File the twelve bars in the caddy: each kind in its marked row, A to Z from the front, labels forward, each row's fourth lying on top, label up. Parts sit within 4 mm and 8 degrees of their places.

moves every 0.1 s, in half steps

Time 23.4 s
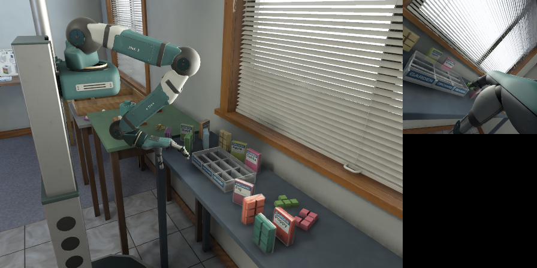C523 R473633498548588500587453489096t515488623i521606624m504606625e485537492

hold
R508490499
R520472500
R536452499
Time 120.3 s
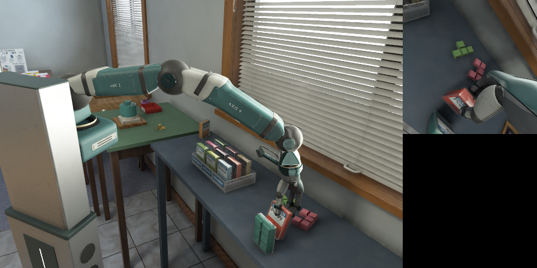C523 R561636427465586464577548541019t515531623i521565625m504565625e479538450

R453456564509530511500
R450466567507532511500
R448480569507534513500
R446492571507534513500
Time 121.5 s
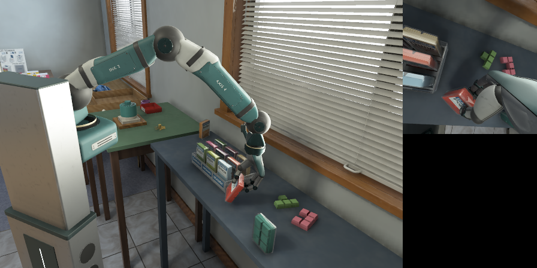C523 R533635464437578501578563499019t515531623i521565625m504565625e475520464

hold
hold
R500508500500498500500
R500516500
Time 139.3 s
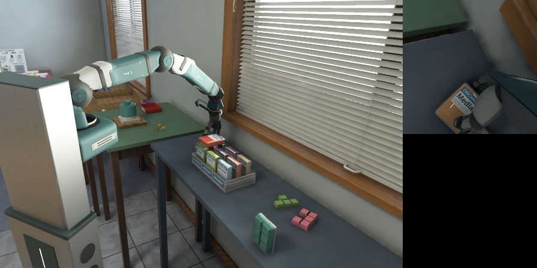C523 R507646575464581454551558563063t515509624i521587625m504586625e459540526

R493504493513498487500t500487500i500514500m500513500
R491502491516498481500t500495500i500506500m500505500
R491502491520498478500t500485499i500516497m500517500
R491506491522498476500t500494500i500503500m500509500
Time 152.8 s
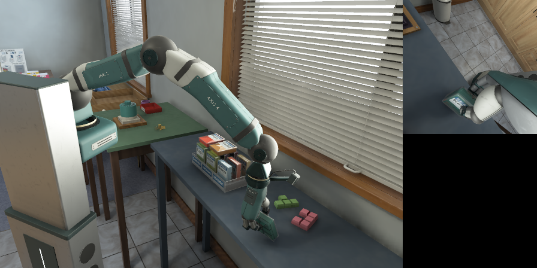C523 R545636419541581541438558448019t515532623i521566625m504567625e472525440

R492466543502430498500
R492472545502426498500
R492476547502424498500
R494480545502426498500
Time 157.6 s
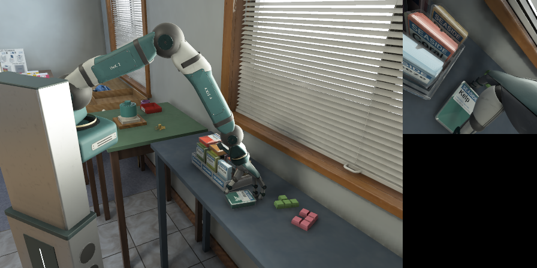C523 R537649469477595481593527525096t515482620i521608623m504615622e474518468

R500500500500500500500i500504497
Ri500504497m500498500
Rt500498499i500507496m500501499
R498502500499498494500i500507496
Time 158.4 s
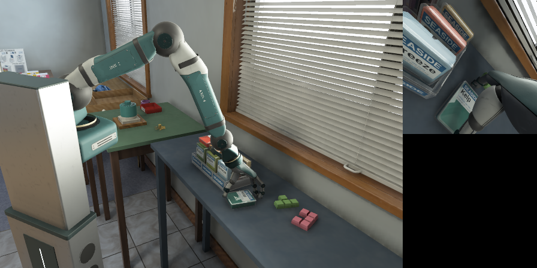C523 R537651469494598479595512528096t515480618i521611622m504614621e473517468

R494512499500498472500t500505503i500493503m500495503
R496508498500500478500i500491503
R498506500499500486500m500495503
R498504500499500492500t500505503i501495501m500495503
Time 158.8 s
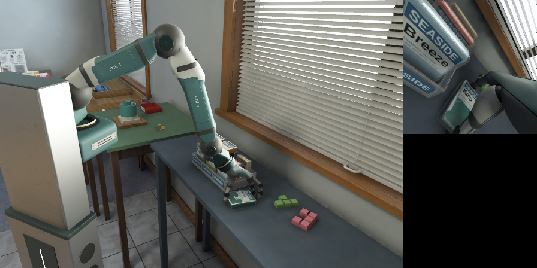C523 R537652468508597478596499528096t515484621i520599626m504609624e474519468

Rt500504502i501502499m500495502
R500502500500500500500t500500499i501505499m500495501
R500502500m500495500
Rm500495500
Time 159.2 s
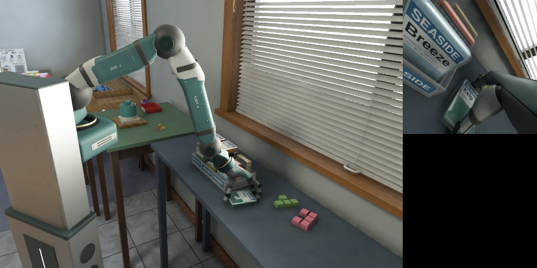C523 R537653468508597478596498528096t515483620i521603625m504603625e474519468

Rm500495500
Rt501501501m500495500
Rm500495500
Rm500495500
Rm500495500
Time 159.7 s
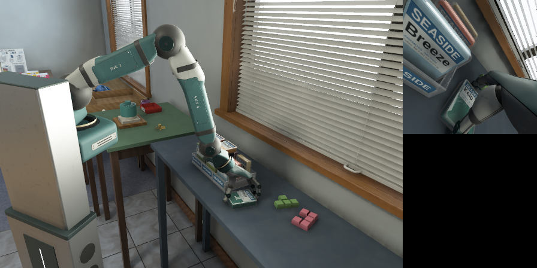C523 R537653468508597478596498528096t515483621i521604625m504597625e474519468

Rt500512504i500495501m500499500
Rt500523506i499488503m500496500
Rt500534507i499481504m500492500
R500502500t501533506i499481503m500487500
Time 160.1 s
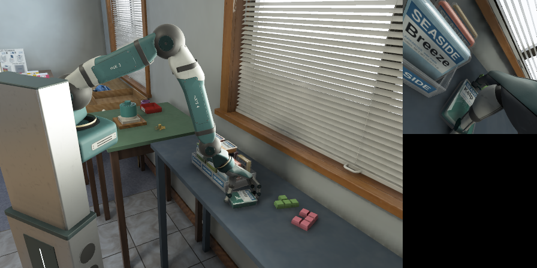C523 R537652468508597478596499528096t515489622i521601626m504598625e474519468

Ri499479502m500485499
Rt501530504
Ri500481502
Rt501531504m500486500
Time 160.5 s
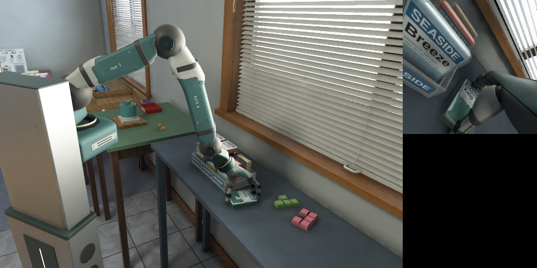C523 R537653468508597478596499528092t515490624i521597626m504597625e474519468

R500498500
R498484504
R499466510500498500500
R498442518500496500500
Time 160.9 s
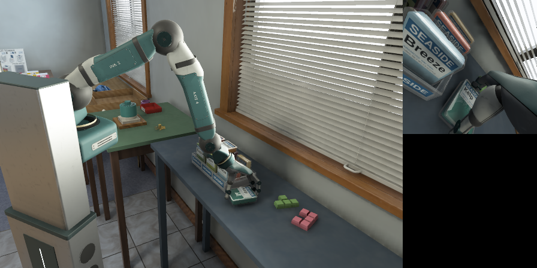C523 R537648470508597479596499529092t515490624i521597626m504597625e473516468

R498424524500494500500
R497412530500494500500t500530504
R497408536500492500500
R496412547500490500500
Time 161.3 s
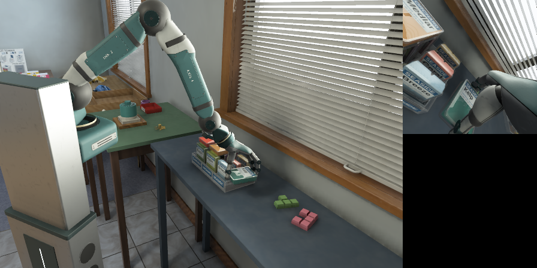C523 R536630477510597479594498534092t515490624i521597626m504597625e464503471

R495422559500488500500
R493442577500484502500t499529504
R492466589500482502500
R492494589500482500500
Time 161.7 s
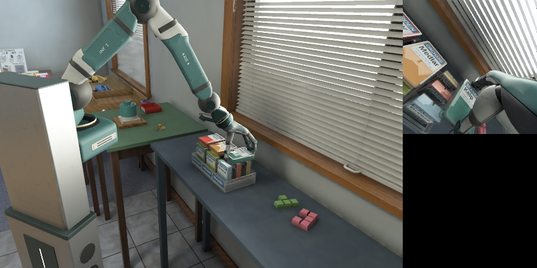C523 R535619493512597480589499545092t514490624i521597626m504597625e456495477

R493514577500484500500
R495524553
R496524528502496500500
R497516512
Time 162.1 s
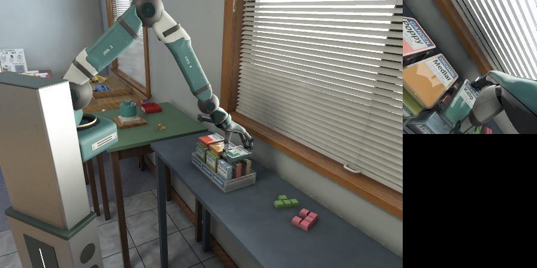C523 R534624502513597481586498550092t514490624i521597626m504597625e457498482

R498506504
hold
hold
R496506498t500528504
R494512499502502502500
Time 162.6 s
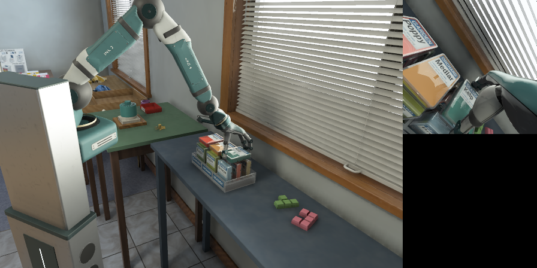C523 R534625502513597481586498550092t514490624i521597626m504597625e458499483

R494514499
R498512498
hold
R500502500t500520504i500487502m500489500
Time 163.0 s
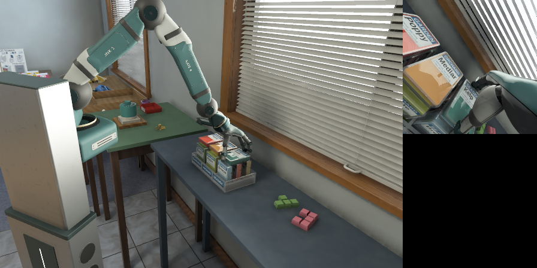C523 R533627502512598482587498549093t514489623i521597626m504597625e459500483

R500502500t500507502i500496501m500496500
Rt500499499i500501500m500501500
Rt500496498i500503500m500503500
Rt500496497i500504499m500505500
Rt500488494i500513494m500517496
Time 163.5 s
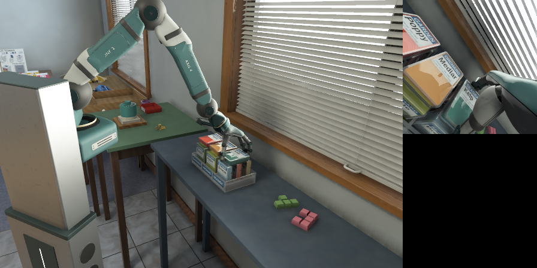C523 R533627502512598482587498549096t514486622i521601626m504600625e459500483

Rt501492496i500514493m500514496
Rt501498499i500510495
Rt502502501
hold
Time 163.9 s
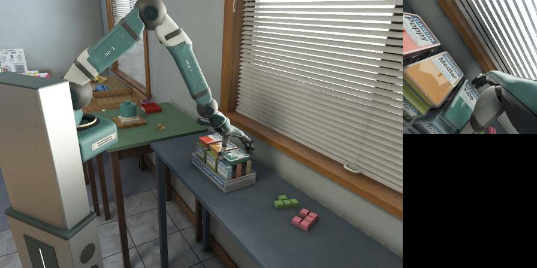C523 R533627502512598482587499549096t515480619i521613620m504613621e459500483

Rt500501500
Rt499500500
hold
R500498500
R500484500
R500466500
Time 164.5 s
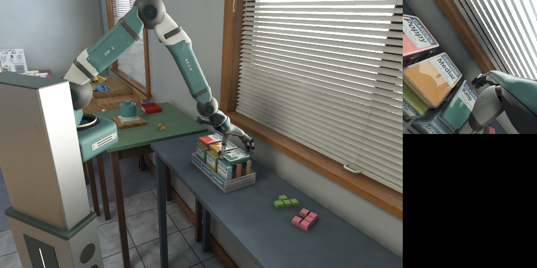C523 R533626502512598482587499549096t515481619i521613620m504614621e459499483

R496450498500502500500
R492440495
R481436488
R470438482500502500500
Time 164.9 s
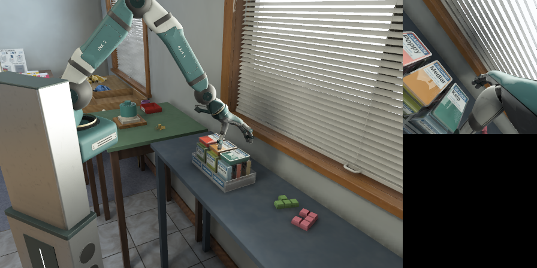C523 R530613500512598482587498549096t515481619i521613620m504614621e451492481

R464442479
R462450477500504502500
R468462481
R479476486
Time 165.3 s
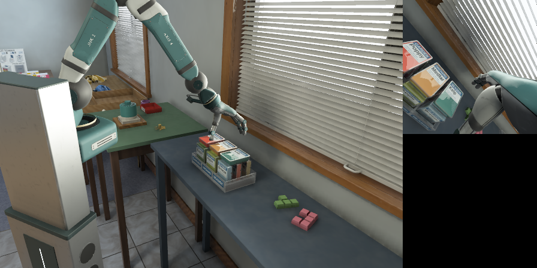C523 R523603496511598482588498547096t515481619i521613620m504614621e440484477

R491488493
hold
R500500498500500500500
hold
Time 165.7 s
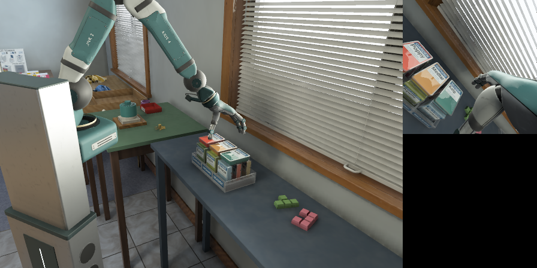C523 R522602495511598481588499547096t515481619i521613620m504614621e438482477

hold
hold
hold
hold
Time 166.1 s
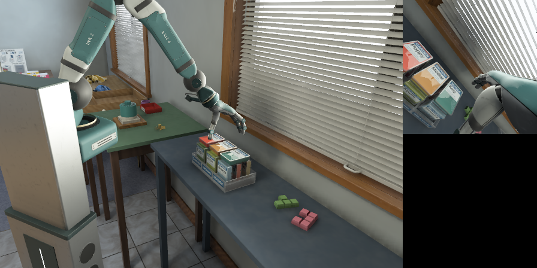C523 R522602495511598481588499547096t515481619i521613620m504614621e438482477

hold
hold
hold
hold
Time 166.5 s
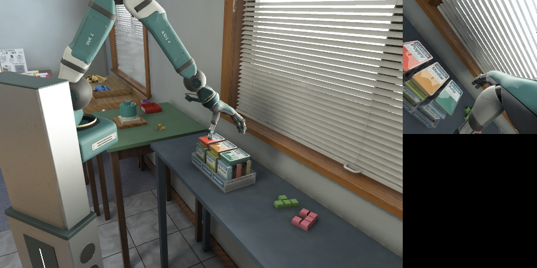C523 R522602495511598481588499547096t515481619i521613620m504614621e438482477

done
